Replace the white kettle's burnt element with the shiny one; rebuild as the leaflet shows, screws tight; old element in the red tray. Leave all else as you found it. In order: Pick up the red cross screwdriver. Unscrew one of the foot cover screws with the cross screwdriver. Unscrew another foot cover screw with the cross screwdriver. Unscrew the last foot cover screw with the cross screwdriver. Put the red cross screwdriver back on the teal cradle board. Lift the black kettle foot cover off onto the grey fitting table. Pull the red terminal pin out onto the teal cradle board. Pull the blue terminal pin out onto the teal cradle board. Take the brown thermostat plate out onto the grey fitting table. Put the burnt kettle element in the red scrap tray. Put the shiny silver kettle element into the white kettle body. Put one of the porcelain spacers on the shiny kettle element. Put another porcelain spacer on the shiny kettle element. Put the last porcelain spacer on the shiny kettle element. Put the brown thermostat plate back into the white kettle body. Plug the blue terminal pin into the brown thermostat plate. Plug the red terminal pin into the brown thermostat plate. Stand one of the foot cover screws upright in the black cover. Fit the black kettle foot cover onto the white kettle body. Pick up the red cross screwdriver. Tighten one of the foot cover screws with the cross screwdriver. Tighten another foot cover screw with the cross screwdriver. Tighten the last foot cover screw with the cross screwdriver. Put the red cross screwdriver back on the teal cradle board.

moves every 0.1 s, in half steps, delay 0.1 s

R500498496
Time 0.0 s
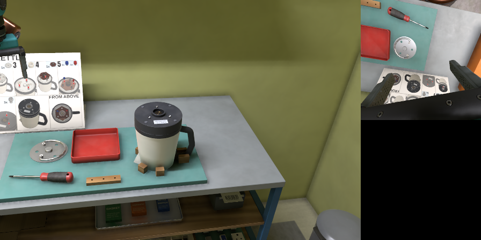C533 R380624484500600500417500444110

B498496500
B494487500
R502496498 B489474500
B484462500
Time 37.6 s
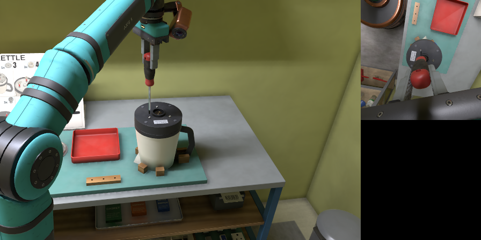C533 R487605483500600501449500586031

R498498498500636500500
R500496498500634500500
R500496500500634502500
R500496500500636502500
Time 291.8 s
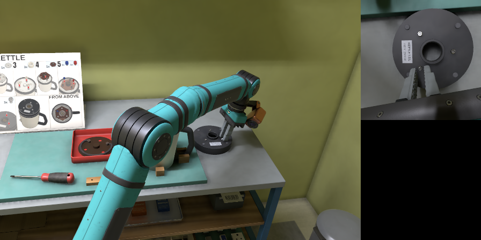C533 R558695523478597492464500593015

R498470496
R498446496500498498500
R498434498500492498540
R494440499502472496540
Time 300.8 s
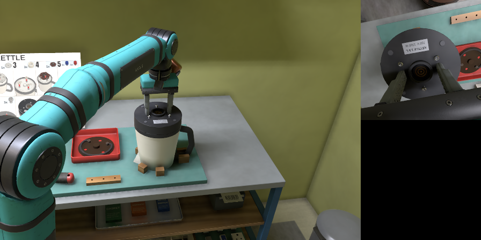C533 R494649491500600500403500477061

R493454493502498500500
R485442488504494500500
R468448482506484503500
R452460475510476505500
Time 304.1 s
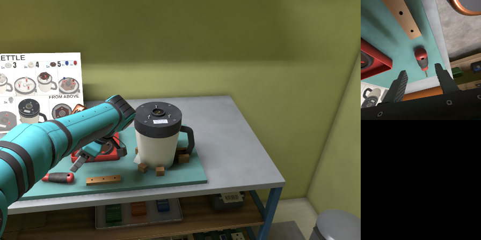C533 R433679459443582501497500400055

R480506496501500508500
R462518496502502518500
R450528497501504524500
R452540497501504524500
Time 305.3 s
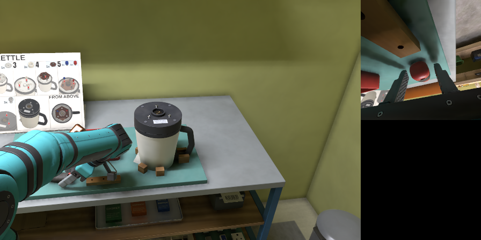C533 R422696459429571504495500400052

R498498498500500500460
R498498498500500500460
R500498498500500500460
R500498498500500500490
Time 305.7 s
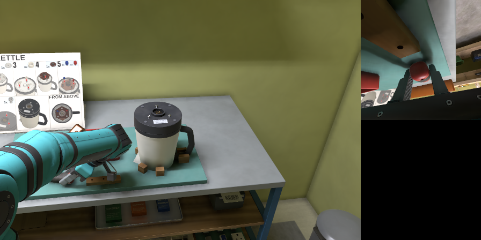C533 R422696459429571504495500400032

R500496498500500500490
R500488498500500498490
R500474498
R502458498501500490500
R504446496500500482500
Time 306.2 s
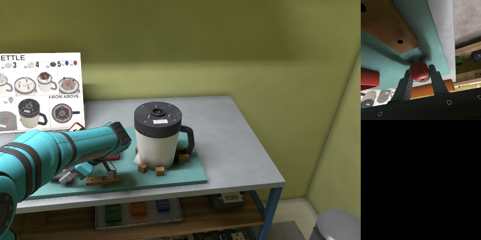C533 R422693459430571504495500400032

R508438497499500470500
R508436497498500462500
R510436499499500458500
R506436497499500456500
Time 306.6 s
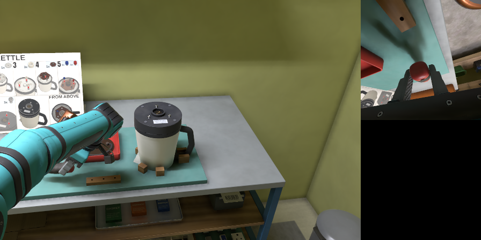C533 R424682459447585503495500400032

R504438496499500456500
R500440498499500456500
R496442500499500456500
R492442499499500456500
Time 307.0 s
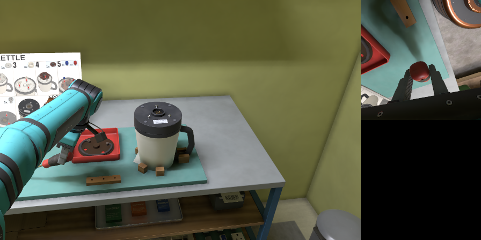C533 R424672459472596502495500400032

R488444499499500456500
R486446498499500456500
R482450500499500456500
R480454500497500455500
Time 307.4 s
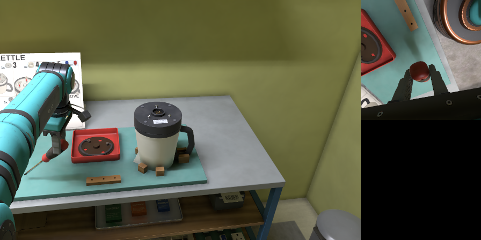C533 R422664459496600501495501400032

R478458500497500455500
R474460499499500458500
R472464499499500458500
R472466499498500460500
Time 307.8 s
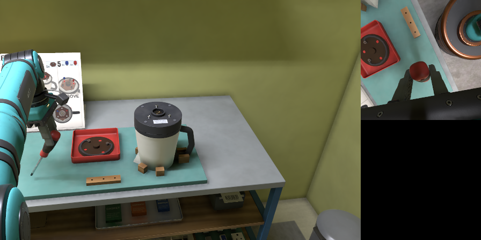C533 R418657459522597499495500400032

R478476500498500466500
R482486500499500474500
R490502499500500484500
R494516497
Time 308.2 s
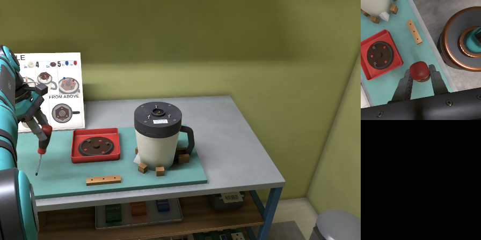C533 R414654459542591499495501400032

R500524498
R500522498
hold
hold
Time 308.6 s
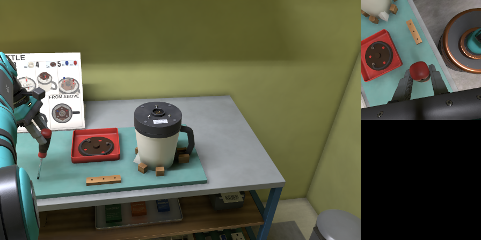C533 R414657459543590498495501400032

R500504498500500500500
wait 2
R500504498500500500508
hold
R500506498
R500508500500500502508
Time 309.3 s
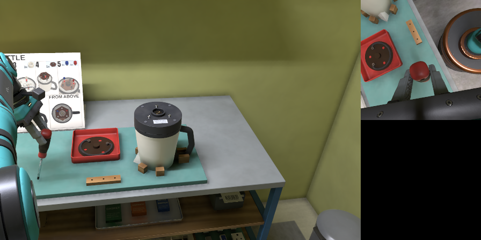C533 R414657459543590498495501400033

R494508499499500506500
R486506500500500514500
R476506499501500524508
R470506499503500532500
R466506500502500538500
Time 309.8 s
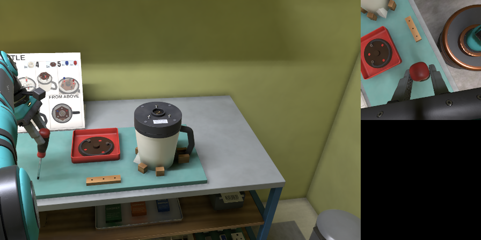C533 R412657459538592499495500400033

R462504500502500540500
R460504500502500540500
R462504500502500538500
R468504501503500532500
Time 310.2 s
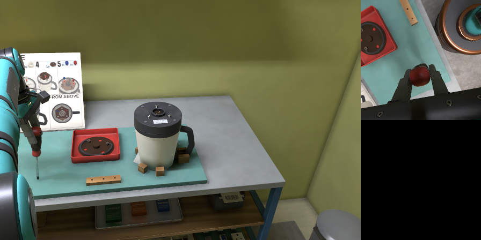C533 R405658459514599500495500400032

R476502499501500526500
hold
R494500497501500508508
hold
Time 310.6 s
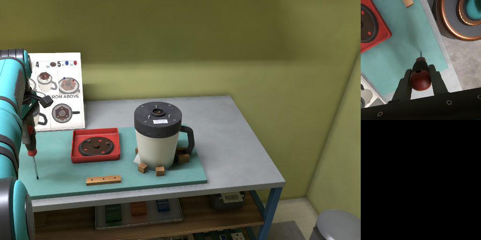C533 R401658460501600500495500400032

hold
hold
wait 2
R500486498500500500490
R502470498
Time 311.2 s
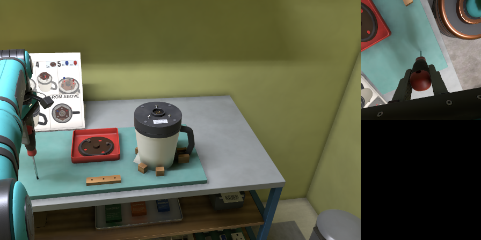C533 R401658460500600500495501400031

R512442501
R526420505
R549408511500498500500
R572406518500496500500
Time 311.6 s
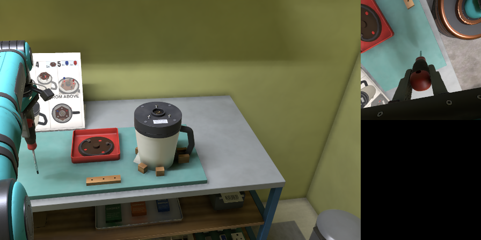C533 R402651460500600501495501400031

R590408522
R598408525500496500500
R600408525500496498500
R602408525500494498500
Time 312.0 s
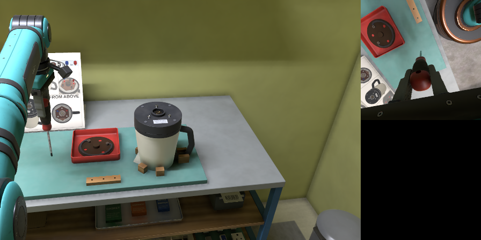C533 R418633464499600500498500400031

R602410525
R604412525500496498500
R608418526500496498500
R612424526500496498500
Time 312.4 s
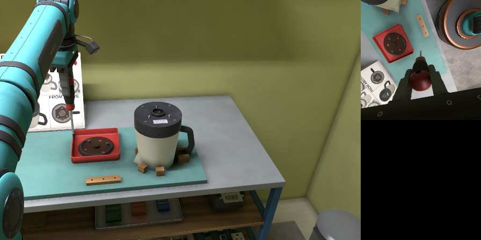C533 R436618469500600501500501400031

R618434529500494498500
R621442531
R625454532500494498500
R627462532
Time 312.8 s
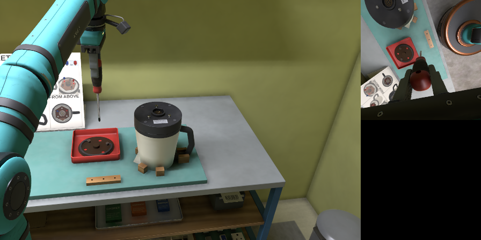C533 R456607475499600501503501400031

R625474532498496498500
R618482529498496498500
R600490523
R580494519500496498500
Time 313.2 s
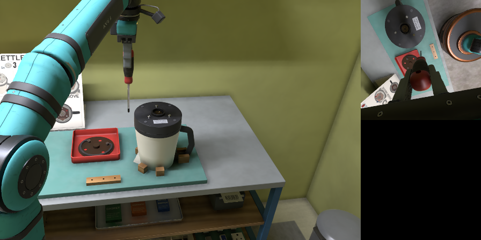C533 R475603480500600500506500400031

R557496512
R537498508
R520498502
hold
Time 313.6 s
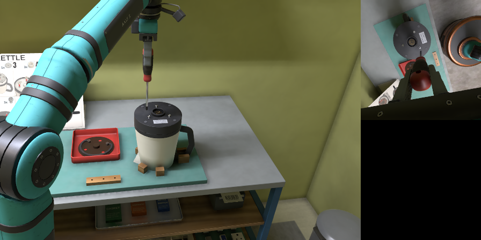C533 R486602483500600500507500400031

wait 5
R498496496
hold
hold
R500512496
R500526498
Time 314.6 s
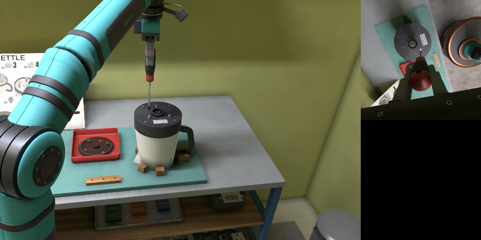C533 R487602483500600500507500400031

R500534498
R500530498500508500500
R500518496500546500500
R500508496502588500500
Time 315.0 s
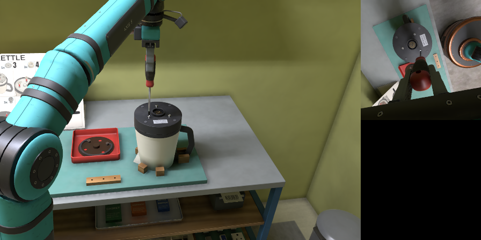C533 R487607483500600500506500400031

R500502496502620502500
R498502496500632502500
R498502498500636502500
R498502498500636500500
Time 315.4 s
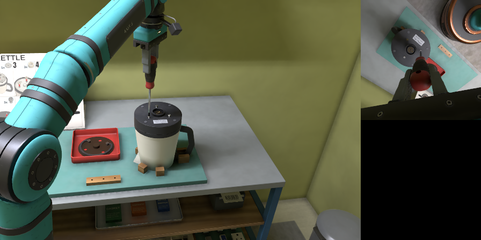C533 R487608483500600501448500414031

R498502496500636500500
R498502496500636500500
R498502496500638500500
R498500496500636500500
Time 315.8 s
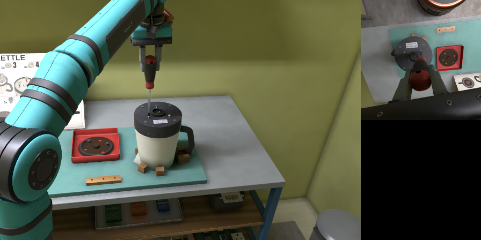C533 R487608483500600500402500479031

R500500496500636500500
R500500498500636502500
R500500498500636502500
R498500498500636500500
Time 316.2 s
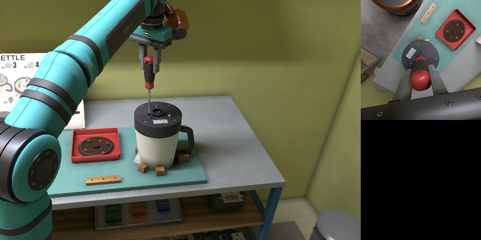C533 R487608483500600501424499565031

R498500496500636500500
R498500496500638500500
R498500496500638500500
R498500498500636502500
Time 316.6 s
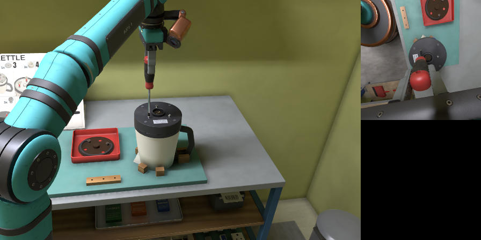C533 R487608483500600501485499599031

R500500498500636502500
R500500498500636502500
R500500496500636502500
R498498496500628500500
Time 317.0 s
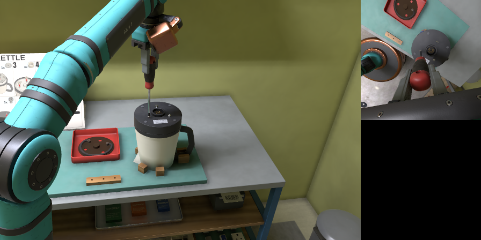C533 R487608483500600501570500572031

R498490496500592500500
R498482496500540500500
R500482496500470500500
R500488496500414500500
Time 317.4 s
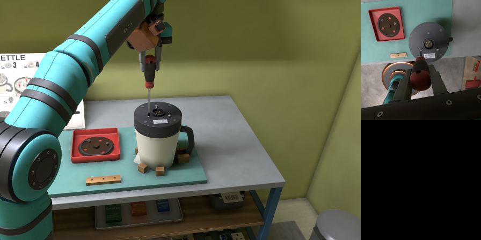C533 R487608483500600500595499531031

R500494498500380500500
R498496498500370500500
R498496498500366500500
R498498496500366498500
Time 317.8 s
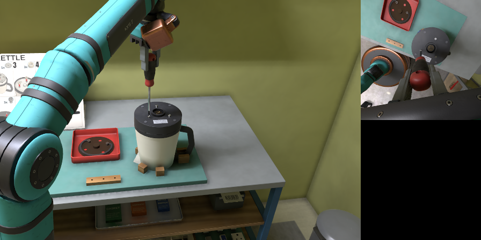C533 R487606483500600500561500579031

R500498496500366498500
R500498496500366498500
R500496496500364500500
R498496498502364500500
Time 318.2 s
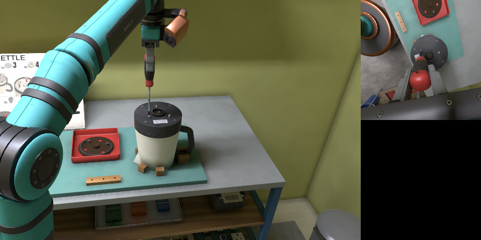C533 R487606483500600500485500599031

R498496496502364500500
R498496496502364500500
R500498496500364500500
R500498498500364500500
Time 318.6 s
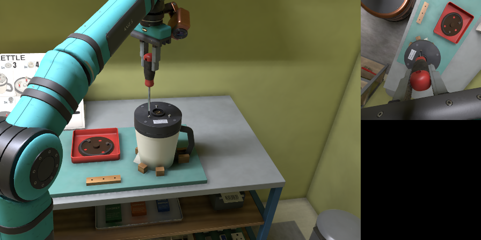C533 R487606483500600500417500556031

R500498498500366500500
R498496496502366500500
R498496496502364500500
R498496496502364500500
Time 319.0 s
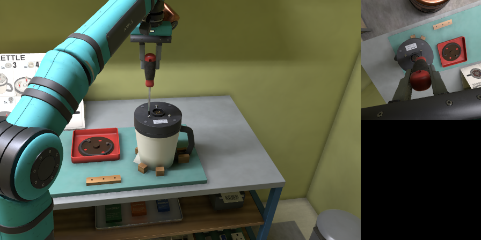C533 R487606483500600500405500469031

R500496498500364500500
R500498498500364500500
R500498498500364500500
R500498496500364500500
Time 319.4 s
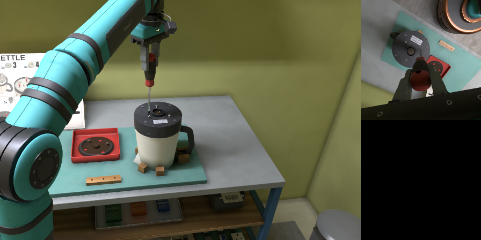C533 R487606483500600501458500409031

R498496496500364500500
R498496496500368500500
R498504496500402500500
R500512496
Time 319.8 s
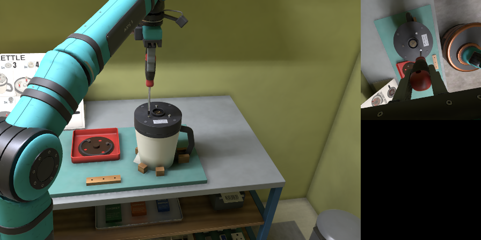C533 R487606483500600501536501407031

R500514498498516500500
R500506498498576500500
R498502496500616500500
R498500496500632500500
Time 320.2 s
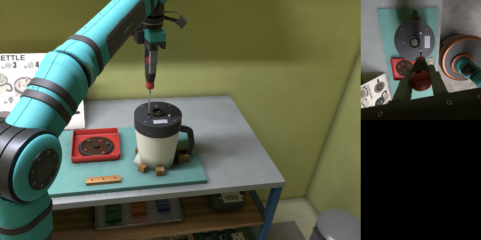C533 R487608483500600500532500405031

R498500496500636500500
R498500496500636500500
R498500496500636500500
R498500496500636500500
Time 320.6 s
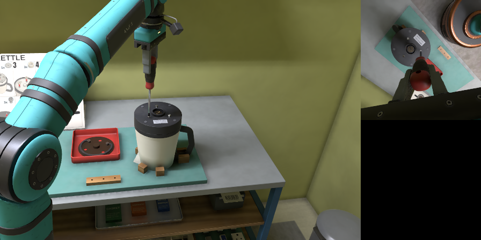C533 R487608483500600500455500411031

R500500496500638502500
R500500496500638502500
R498500496500638500500
R498500496500636500500
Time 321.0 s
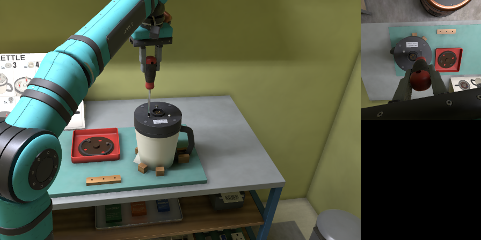C533 R488608483500600500404500472031

R498500496498636500500
R498500498500636500500
R498500498498638500500
R498500496500638500500
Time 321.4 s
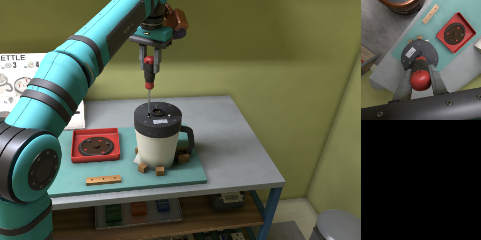C533 R487608483500600501413500550031

R498500496500638502500
R498500496500636502500
R498500498498636502500
R498500498498636502500
